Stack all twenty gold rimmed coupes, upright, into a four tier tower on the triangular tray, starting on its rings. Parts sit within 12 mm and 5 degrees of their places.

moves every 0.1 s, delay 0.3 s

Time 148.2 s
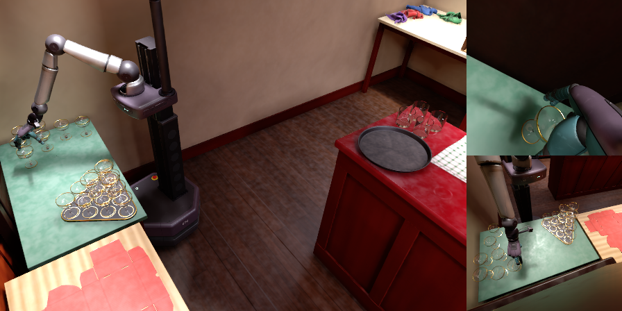C542 R220833643501600500408501462096t515488623i524606624m506606625r490540566l479539559e285707680

R482521510500498501500
R491513505
R497506502
hold
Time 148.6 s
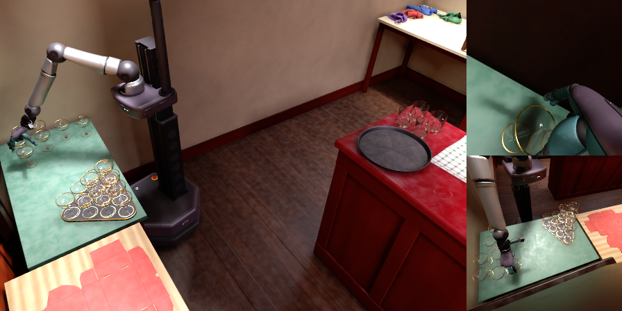C542 R208842649501600500409501459096t515488623i524606624m506606625r490540566l479539559e280720686

hold
hold
hold
hold
R502498499
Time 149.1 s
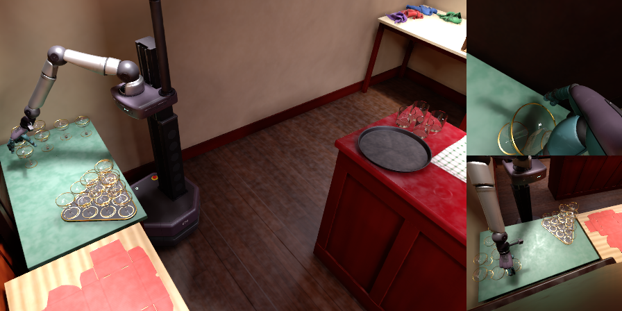C542 R207844649500600500409500458096t515488623i524606624m506606625r490540566l479539559e280722686

R503498499
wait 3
R500511499499499500500t500507501i500495501m500494500
R500521498t500513501i500488501m500488500
R500521499t500513501i500488501m500488500
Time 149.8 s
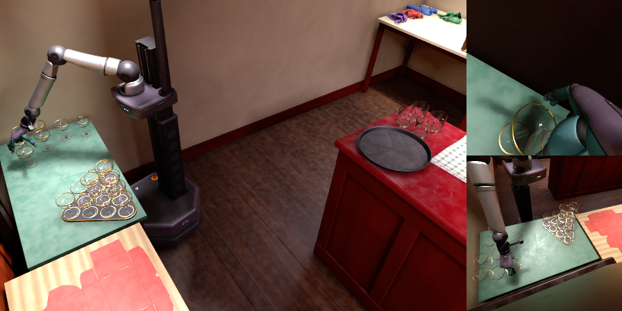C542 R207843649500600500409500458096t515488623i524606624m506606625r490540566l479539559e280722686

R500512499t500502501i500500501m500501500
R501506500t500505503i500501501m500503500r500500499l500500499
Rt500507502m500501500r500500497l500500497
Ri500496500
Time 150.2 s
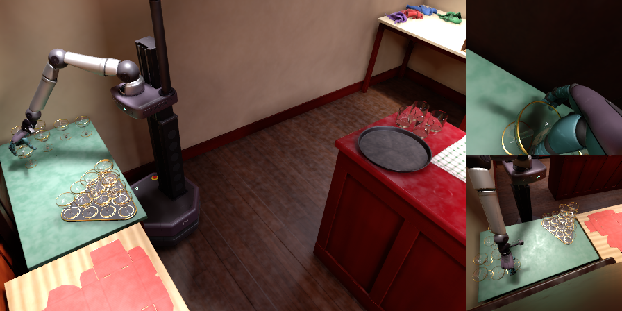C542 R207848649501600499409500458087t515494624i524597626m506596625r490540566l479539559e279727687

Rt500506501i499495501m500497501r500500497l500500497
Rt500507501i499494501m500496501r500500497
Rt500508501i499494501m500496500r500500497l501501498
Rr500500497l501501498
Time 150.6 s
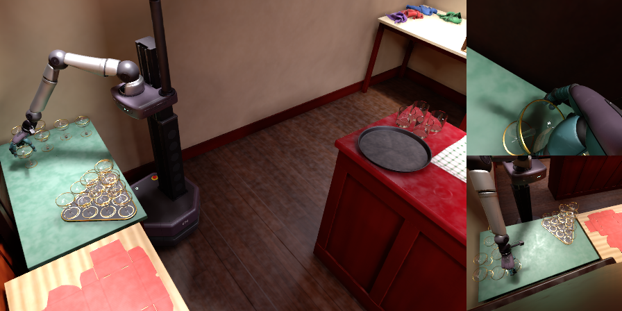C542 R207850649500600500410500457084t515499625i524597626m506597626r490540563l479539556e279728687

Rr500500497l500501498
R502496500t499509501l500500498
R503490499500499500500r500501498l500501498
R508480496500498500500
R516469491500496500500
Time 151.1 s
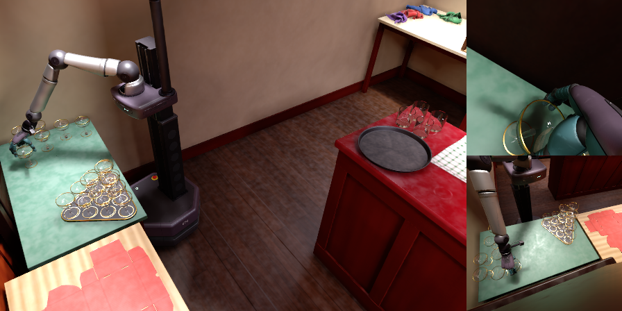C542 R207850649500600499410500457082t515499626i524596626m506596626r490540559l479541553e279728687

R528464484500494500500t501508501i500494501r499501499l500501499
R539464477500492500500
R549469472500491500500
R556475468500490500500r500501499
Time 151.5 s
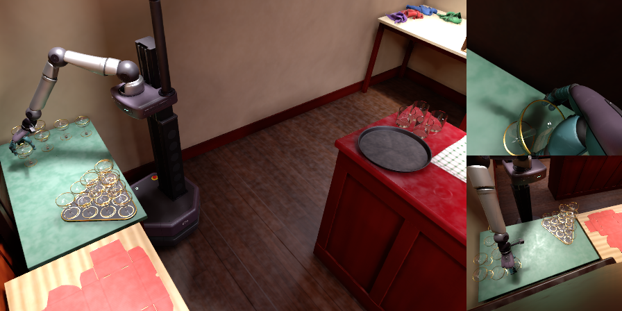C542 R210844647500600499411500455082t514499625i524596626m506596626r491541557l479541551e281720688

R561480465500490500500
R563482464500490500500e511473489
R564482463500490500500e512474486
R564482464500491500500e512475484
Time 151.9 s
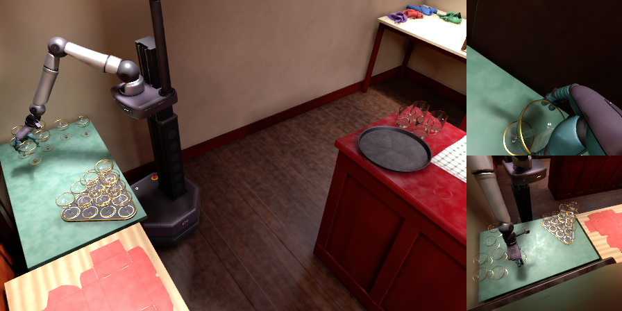C542 R225834638500600500416500446082t515499625i524596626m506596626r490542556l478542551e285707687

R564482464500490500500e513476480
R563481464500490500500e514476477
R563481464500490499500e516476474
R563480464500491499500e518476471
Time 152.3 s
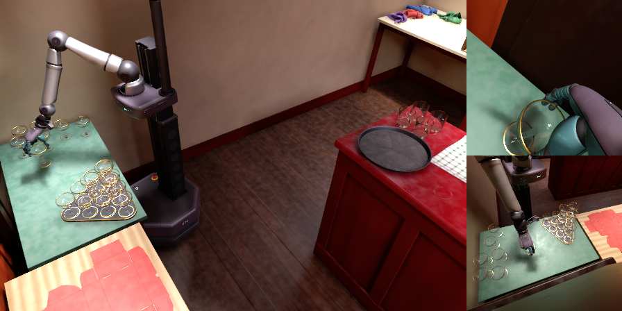C542 R246828626500600500422499437082t515499625i524596626m506596626r490543556l478542551e289699682

R563480464500491500500e519477469
R563479464500491500500e521477468
R563480464500490500500e523479467
R563481464500490500500e525480465
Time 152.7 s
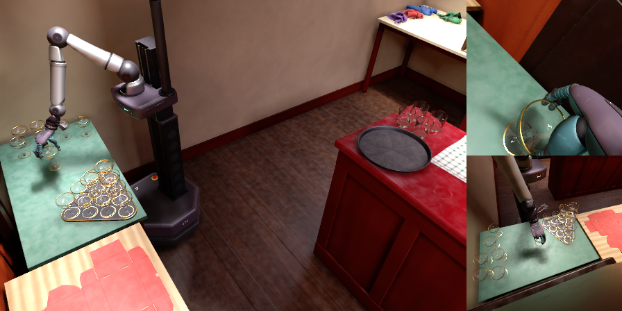C542 R267822614500600500430500429082t515499625i524596626m506596626r490543556l478542551e294691673

R564484464500490500500e525484464
R564488464500490500500e524488462
R562493466500490499500e522493462
R559497468500491499500e519498463
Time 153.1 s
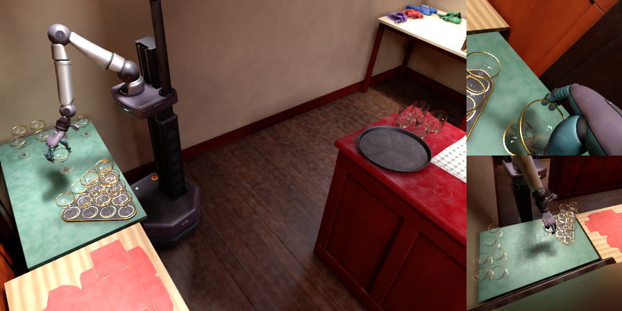C542 R285817603500600500437500423082t515499625i524596626m506596626r490543556l478542551e300686665

R550500472500492500500e516502467
R540502478500494500500e511504473
R526502486500496500500
R514501493
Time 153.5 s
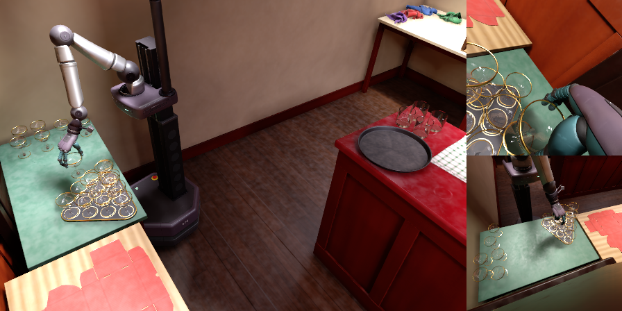C542 R307814590500600500446500416082t515499625i524596626m506596626r490543556l478542551e309682650

R505500498500499500500
hold
hold
hold
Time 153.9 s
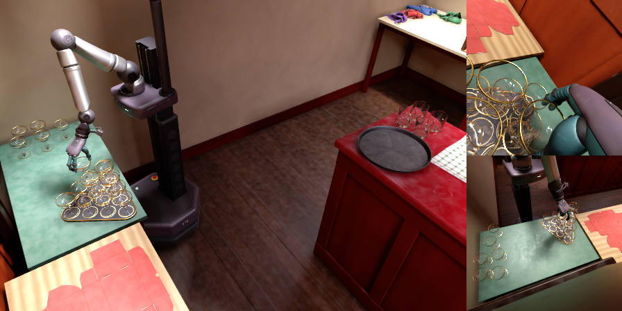C542 R316815585500600500450500413082t515499625i524596626m506596626r490543556l478542551e311683645

hold
R500499502
R499499503
hold
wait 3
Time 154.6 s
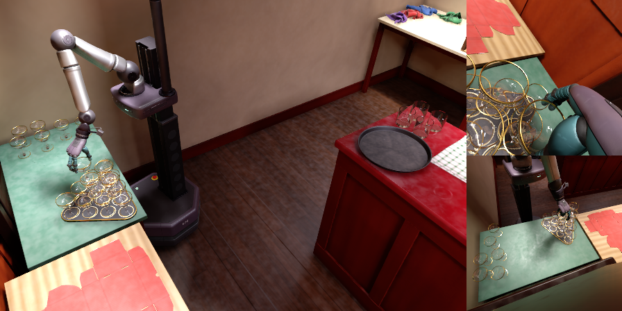C542 R316815585500600500451500413082t515499625i524596626m506596626r490543556l478542551e311683645

R503505499t501507500i499494500m500497500
R505510498500500499500
R507513497
R506513497t501510501i499493501m500495500
R504510498
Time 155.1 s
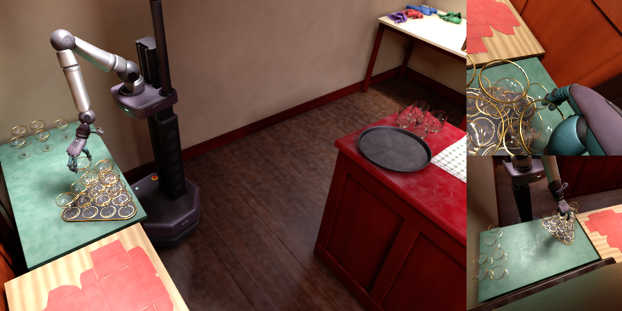C542 R316816585500600500451500413081t515499625i524595626m506595626r490543556l478542551e310685644

R502508499499500500500
R501505501
hold
hold
